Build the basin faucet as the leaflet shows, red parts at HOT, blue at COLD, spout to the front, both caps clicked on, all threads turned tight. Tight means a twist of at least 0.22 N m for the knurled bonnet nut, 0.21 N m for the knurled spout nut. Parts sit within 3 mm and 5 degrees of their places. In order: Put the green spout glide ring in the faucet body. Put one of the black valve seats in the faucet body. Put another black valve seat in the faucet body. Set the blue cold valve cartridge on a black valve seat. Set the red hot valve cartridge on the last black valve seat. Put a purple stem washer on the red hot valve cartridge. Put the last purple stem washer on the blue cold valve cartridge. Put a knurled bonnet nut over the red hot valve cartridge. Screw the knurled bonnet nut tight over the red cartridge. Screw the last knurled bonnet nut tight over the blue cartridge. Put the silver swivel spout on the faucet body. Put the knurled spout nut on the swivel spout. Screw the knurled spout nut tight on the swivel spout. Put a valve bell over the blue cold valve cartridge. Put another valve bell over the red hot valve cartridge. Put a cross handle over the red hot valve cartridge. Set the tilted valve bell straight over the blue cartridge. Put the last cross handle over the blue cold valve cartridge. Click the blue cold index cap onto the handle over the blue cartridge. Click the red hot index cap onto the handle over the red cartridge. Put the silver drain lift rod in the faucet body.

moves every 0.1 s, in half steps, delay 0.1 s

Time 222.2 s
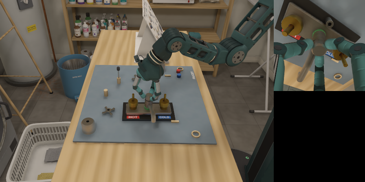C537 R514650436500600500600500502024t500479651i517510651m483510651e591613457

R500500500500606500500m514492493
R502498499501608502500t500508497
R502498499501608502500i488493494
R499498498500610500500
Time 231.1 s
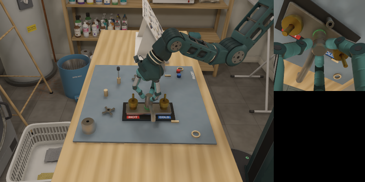C537 R514650436500600500600500506025t500479651i518510652m483510652e591613457

R500500500500606500500t500505498i492495496m509495496
R500498500501608502500t500505498m510494495
R500498500500608500500t500507497i490494495m511493494
R500498500500610500500t500509496i488493494m513492493
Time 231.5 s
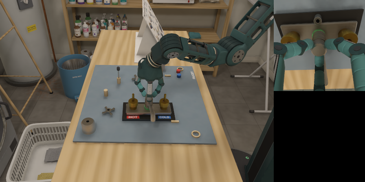C537 R514650436500600500579500438023t500479651i517510651m483510651e587608451

R500498500500610500500i487493493
R500498500501600502500
R500498503503562500500
R500496503502522499500t500507497i490494495m511493494
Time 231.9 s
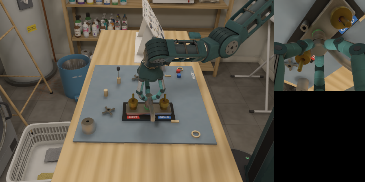C537 R514650436500600500510500400023t500479651i517510651m484509651e576596446

R501496502500504500500t500505498i492495496m509494495
Rt500507497i490494495m511493494
Rt500508496i488493494m513492493
R501498502t500507497i491494495m510494494
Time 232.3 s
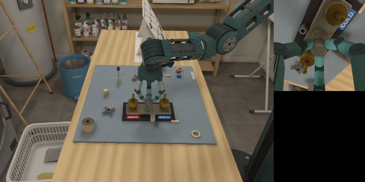C537 R514650436500600501499501400023t500479651i517510651m483510651e574593445

Rt500502499i497498498m504498498
R501498502498492501500t500499500i501500500m499500500
R500498500497454500500t500499500
R500498500499412498500
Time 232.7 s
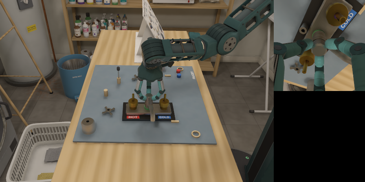C537 R514650436500600500506500400026t500478651i518511651m482510652e575594445

R501498502500392500500
R501500502500390500500
R501502502500392500500
R500500500498392501500
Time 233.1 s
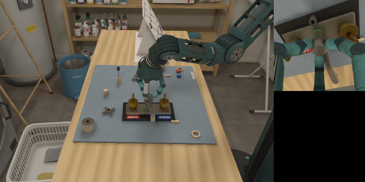C537 R514650436501600500575499434027t500477651i519511651m482511652e584606450

R501500502498392501500
R500500503501398502500t500497501i502501501m501499501
R498500501501436502500t500500501i499499500m502499500
R500500500500486500500t500505498i492496497m508495496
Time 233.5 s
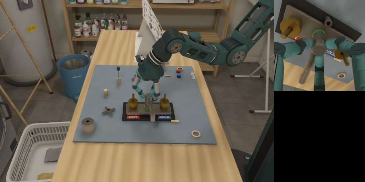C537 R514650436500600501600500504028t500476652i519511652m482511652e591612457

R501502502499544498500t500511496i486492493m514492492
R500502500499588498500t500511495i485491492m515491491
R500498500500606500500i487493493m514492493
R500498500501608502500t500509496i488493494
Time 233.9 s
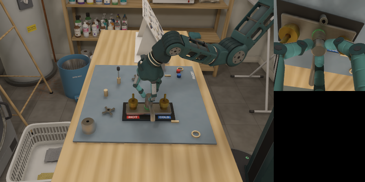C537 R514650436501600500594499465023t500479651i517510651m484509651e590611455

R498498501501608502500
R498496501501610502500
R500498500500610500500m513492493
R498498501500602500500t500507497i491495496m510494495
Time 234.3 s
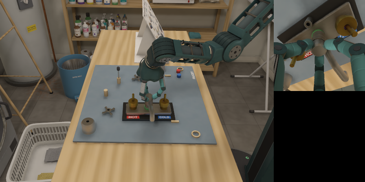C537 R514650436500600500538500407022t500479651i516509651m484509651e582603448

R500496503500564500500t500503499i497498499m503498499
R501496504502516499500t500500499i501500500m499500500
R501498502500460500500t500499500
R503498500500418500500
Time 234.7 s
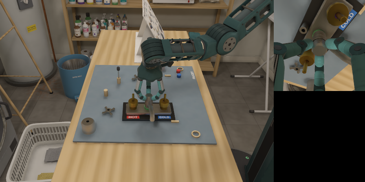C537 R513650436500600500506500400026t500478651i519511652m483510652e575594445

R503498500500400500500
R500500500500404500500t500499501i499500500
R498500501500440500500t500504499i493496498m508496497
R501500502500486500500t500509497i487493494m513492494
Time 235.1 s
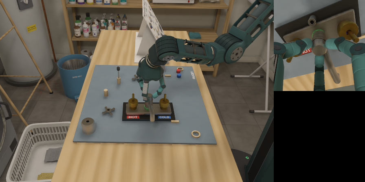C537 R514650436500600500568500426027t500477651i519511652m482511652e584605449

R500502500500540500500
R500500500500582500500t500506498i490494495m511494495
R500500500500600500500t500507497i489494495m512493494
R498498501501598502500t500509496i488493494m513492493
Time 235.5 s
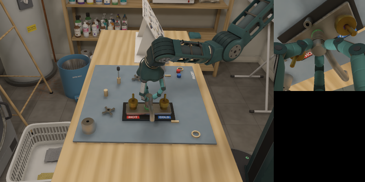C537 R514650436500600500537500407023t500478651i516509651m484509651e581602447

R498496504501562502500t500510495m513492493
Rm512493493
R503496503499504498500i487492493
hold
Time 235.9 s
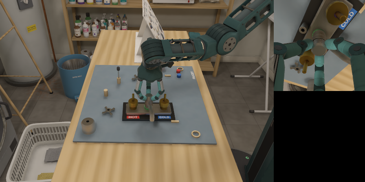C537 R513650436500600500500500400022t500479651i517510651m484509651e574594445

hold
Rt500507497i490494495m509494495
R503496503500494500500t500502499i496498498m503498498
R504496502500460500500t500499500i501500500m499500500
R503496500500424500500
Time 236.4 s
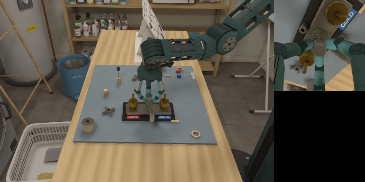C537 R513650436500600500502500400023t500479651i517510651m484509651e574594445

R503498500500406500500
R501500502500402500500
R501500502500404500500
R501500502500404500500
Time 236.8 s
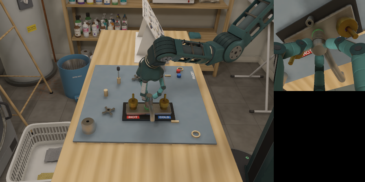C537 R514650436500600500562500422027t500477651i519511652m482510651e583605449

R501500502500404500500
R500500503500410500500t500502499i495497498m504497498
R500500503500444503500t500513494i481489490m518490490
Rt500524488i469482479m530483479
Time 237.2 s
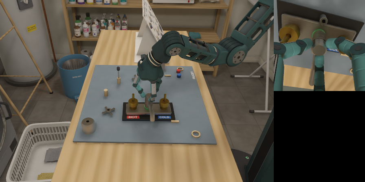C537 R514650436501600500598499481026t500477651i519511652m482510651e590611455

R500498500500498500500t500526486i467481475m534481474
R499498498500508500500
R500496500500540500500i469482476
R500496500499570498500
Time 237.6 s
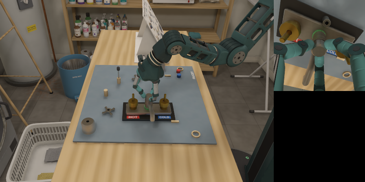C537 R514650436500600501599501487021t500481650i516509651m484509651e591612456

R499496498500554500500
hold
hold
hold
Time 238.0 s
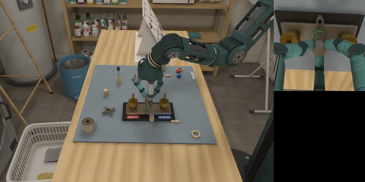C537 R514650437500600501589500455021t500481650i516509651m484510651e589610453

R499496498498544501500
R499496498498584501500
R499496498500598500500
R498494501501594502500
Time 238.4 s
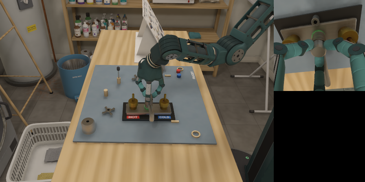C537 R514651436500600500573500432020t500480651i515509650m485509650e586607450

R498494504501562502500t500526485i470484477m530482476
Rm528483478
hold
hold
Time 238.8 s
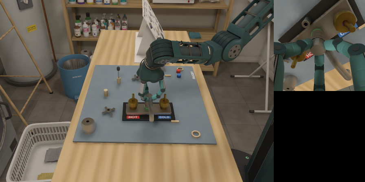C537 R514651435499600500538501408020t500478651i515509650m487508650e580601447

Rt500515494i484491491m515491491
Rt500501500i499500500m501500500
Rt500499500i501500500m499500500
Rt500499499i501500499
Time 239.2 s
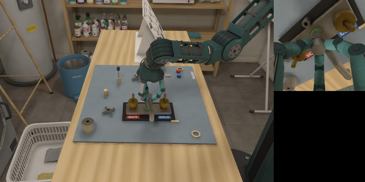C537 R514650435499600500538501407023t500477652i517510651m485509651e580601447

Rm501500499
hold
R501500504500506497500t500500502i502501501m498501501
R501500504500524497500i503502501m496503501
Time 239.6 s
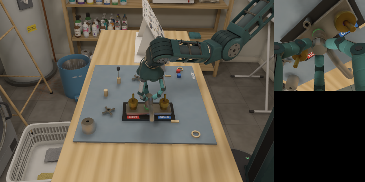C537 R514650436499600500536500407027t500476651i519511651m483510651e580601447

R501500502500544500500t500500501m495503501
R500500500500554500500
R500500500500552500500t500503500i498499500m502499500
R502500499500530500500t500505500i496498500m504498500
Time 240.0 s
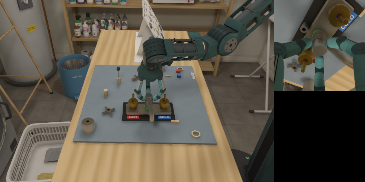C537 R514650436500600500503500400033t500476652i521512652m478513653e575595445

R502500499500510500500
Rt500501500i496498500m504498500
R501500502500492500500t500512495i486492493m514492493
R500500500499454498500t500522488i474485483m526485483
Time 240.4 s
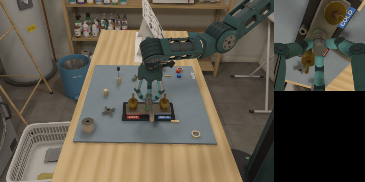C537 R514650436499600500495500400026t500479653i519511653m482511653e573592445

R500500500499414498500t500525486i471483479m529483479
R500498497500394500500t500520489i476486484m525486483
R502496496501390502500t500521488i474485481m528484480
R504496499500390500500t500524486i469482476m530483478
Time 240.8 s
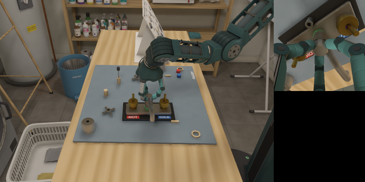C537 R513650436501600500554499416021t500481651i517510652m484509651e581602448

R501496502500396503500t500522488i474485482m524486483
R499494498500434503500t500508497i492495497m510494496
R499494498498482501500t500499500i502501501m501499499
R500496497497538500500i503502501m501500499
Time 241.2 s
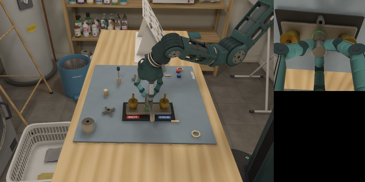C537 R514650437500600500591500458023t500480652i517510652m482511652e589610453

R500498497500584500500t500498500i503502500m500500499
R500498497500602500500
R500498500500606500500
R501500502500608500500
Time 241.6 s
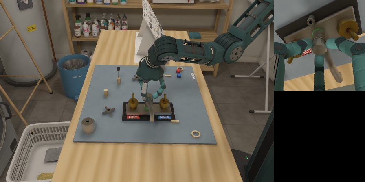C537 R514650436500600499551500414028t500477652i519511652m482511651e583604449

R501500502502600499500t500499500i499499501m500500501
R500498500502562499500i497498501m498501501
R500498500
R500500500500504500500t500506498i493496497m507496497
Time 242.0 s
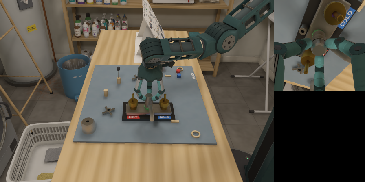C537 R514650436500600500494500400028t500477652i518511653m481511652e573592445

Rt500519491i478488486m523487486
Rt500527485i470482476m532481477
Rt500523488i473484480m529483481
Rt500524487i472484479m529483480
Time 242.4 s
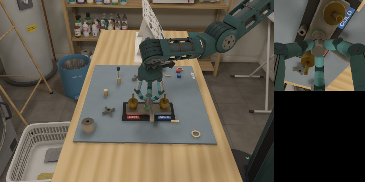C537 R514650436500600500494500400021t500480651i515509651m484509650e573592445

Rt500527484i469482476m532482476
R500496503500492500500i469482475m532481475
R498496501500454500500t500524487i472484480m529484480
R498496501498412501500t500527485i469482476m532482476
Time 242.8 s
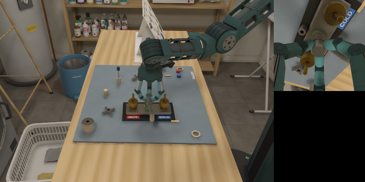C537 R514650436501600500500500400021t500480651i515509651m484509650e573592445

R500496503498394501500t500530481i466480471m534480472
R498496501501390502500t500531480i464479469m536480470
R498496501501390502500
R498496501500398503500t500524486i472483479m529484479
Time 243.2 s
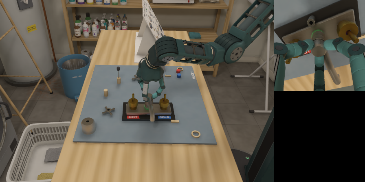C537 R514650436501600500571500429020t500480651i515509650m484509650e584605449

R498494501500436503500t500509497i489494495m511494495
R497494500500486500500t500499500i501500500m500500501
R497496500499542498500t500499500m499500500
R499498498500586500500i500500499
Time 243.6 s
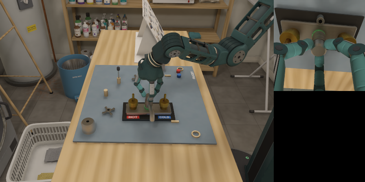C537 R514650436500600500589500455024t500478652i517510652m482510652e589610453

R499500498500606500500
R500500500500610500500
R500500500500610500500m502499499
R501500502502604499500t500503499i494497498m505497498
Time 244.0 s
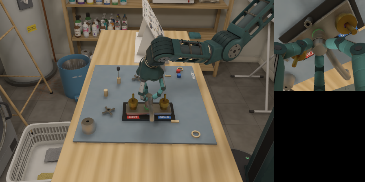C537 R513650436499600499533500406026t500478651i519511651m482510651e581602448

R501500502502564499500t500517492i479488488m521488488
R501498502502522499500t500528484i466480474m533481475
Rt500525487i469482478m529483479
R503496500500494500500t500524486i469482477
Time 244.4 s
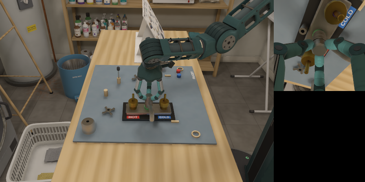C537 R513650436500600500494500400021t500481651i517510651m485509650e573592445

R503496500500454500500t500527484i466480473m532482475
R503496500499414498500t500526485i467481474
R503496500500396500500t500520489i473484481m525486483
R503496500500392500500t500523487i469482477m528484479
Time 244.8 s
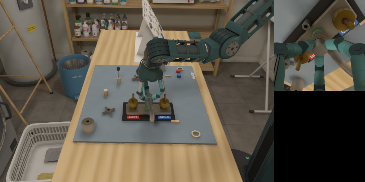C537 R513650436500600500537500407021t500481650i517510651m485509650e578599446

R503496500500390500500t500526484i466480473m532482475
R501496502500398500500t500522488i472483480m527485481
R501496502500438503500t500508497i489494495m510494495
R501496502498478501500t500499500i501500500m499500500
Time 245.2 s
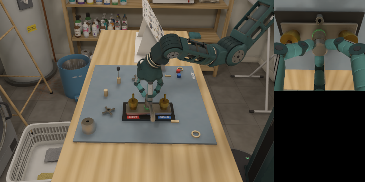C537 R514650436500600501590500457021t500481650i517510651m485509650e588609452

Rt500499500
hold
hold
hold
Ri498499499
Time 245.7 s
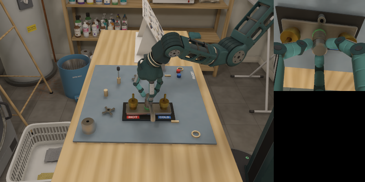C537 R514650436500600500592500461026t500478651i519511652m482510651e589610453

R501496502m502499499
R501476502t500502499m503498499
R502456496i497499499
R503454469500498500500
R504466437500496500500t500496501i504502501m495503501
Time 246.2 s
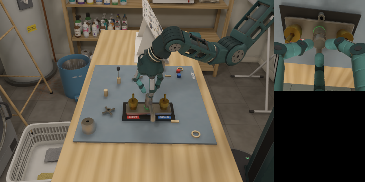C537 R514644435500600500592500461022t500480650i517510651m485509650e588609453

R504476414500496500500t500492502i507504502m491505502
R505490405500496500500i508504502m491505502
R505512412t500495501i505503501
R505532431500498500500
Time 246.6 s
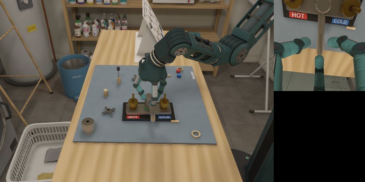C537 R515640416500600500593500464037t500473652i523513652m477513652e585604443

R502542462m498501500
R498542488t500499500
R490526500
R486508502
